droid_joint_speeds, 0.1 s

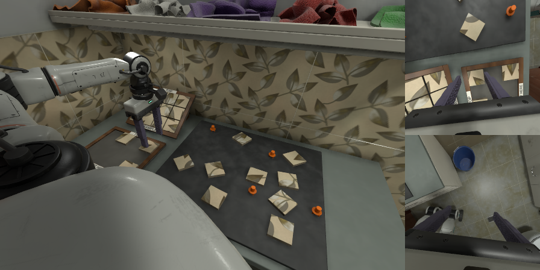R joints 135 61 -119 103 -67 97 -142, 419 -336 219, 0 0 -100, 0 -100 0, 128. L joints 85 110 -87 101 -89 88 -70, 257 608 59, 0 0 -100, -87 -49 0, 70. Torso joints 315. Base. Head 56 38. Camera 118 72 477, 44 65 -62, 83 -56 0

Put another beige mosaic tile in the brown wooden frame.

[0.01, 0.01, 0.00, 0.01, 0.00, 0.00, 0.01, 0.00, -0.07, -0.52, 0.13, -0.11, -0.01, 0.05, 0.14, 0.45, 0.000, 0.000, 0.000, 0.00, 0.00, 0.00]
